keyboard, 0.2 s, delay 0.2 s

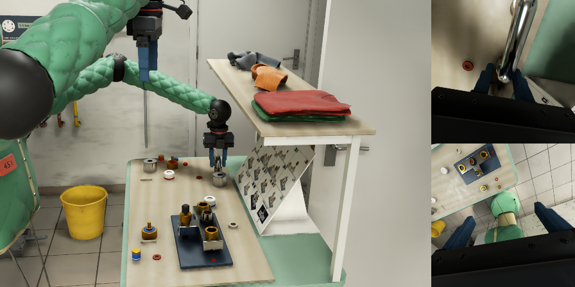R -144 217 1057, 0 100 0, -3 0 -100, 110. L 30 697 1672, 0 100 0, 99 0 15, 36. Camera 1593, 1 35 94, 100 -3 0

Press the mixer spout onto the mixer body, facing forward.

L> q1 x24
